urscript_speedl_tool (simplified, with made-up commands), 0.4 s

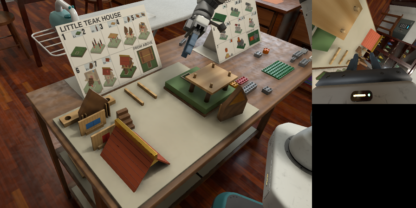R 132 427 783, -36 61 -71, 15 -71 -69, 36. Base. Camera 651, 3 66 75, 100 -5 0

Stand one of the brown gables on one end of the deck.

speedl(in_tool([-0.178, 0.048, 0.125, 0.39, 0.44, -0.45]), a=5)
rq_move(172)
set_base([0.000, 0.000, 0.000])
